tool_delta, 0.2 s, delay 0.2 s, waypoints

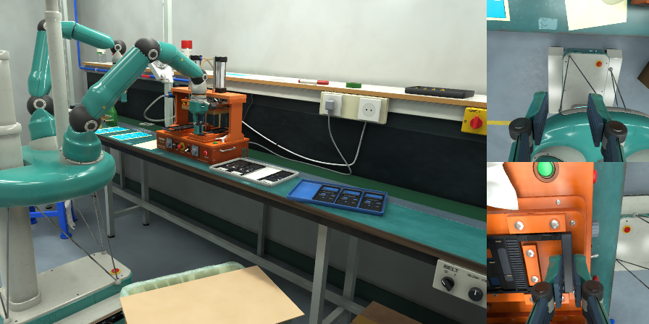R -184 345 1679, 0 100 0, -68 0 -74, 9. L -574 239 1857, 0 100 0, 74 0 -67, 40. Camera 1218, 1 28 96, 100 -4 0

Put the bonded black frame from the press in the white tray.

R500499496500500500492 L500500500500500500500
